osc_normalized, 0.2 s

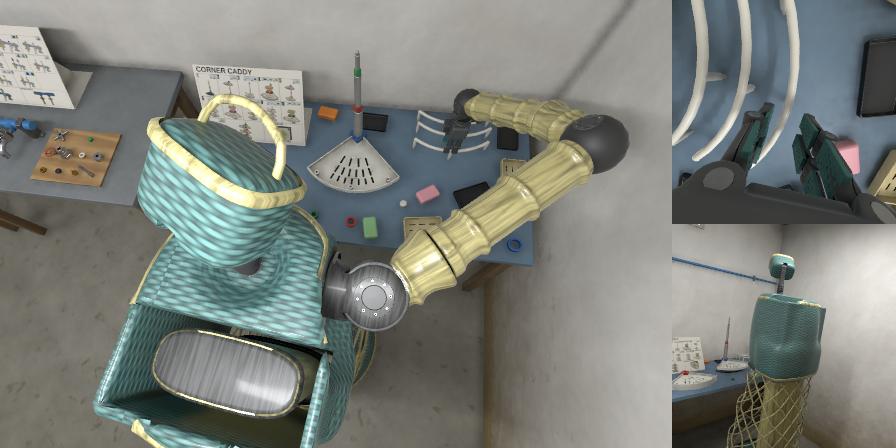R 753 -393 107, 0 0 -100, -99 -14 0, 36. Base. Camera -58 -220 1297, 33 14 -94, 23 -97 -6

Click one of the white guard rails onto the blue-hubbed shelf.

[0.007, -0.047, -0.133, 0.000, 0.000, 0.000, 0.35, 0.000, 0.000, 0.000]
